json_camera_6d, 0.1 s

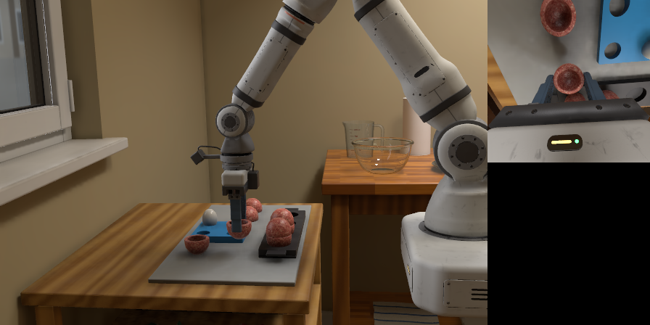R -10 130 1307, 3 98 19, 16 -19 97, 51. Base. Camera 440, -4 -98 -18
{"arm": {"position": [-0.010, 0.130, 1.307], "rotation": [-0.986, 0.002, 0.166, 0.162, -0.189, 0.968], "gripper": 0.051}, "base": [0.000, 0.000, 0.000]}

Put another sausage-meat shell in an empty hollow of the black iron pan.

{"arm": {"position": [0.009, 0.085, 1.326], "rotation": [-0.986, 0.003, 0.166, 0.163, -0.189, 0.968], "gripper": 0.050}, "base": [0.000, 0.000, 0.000]}
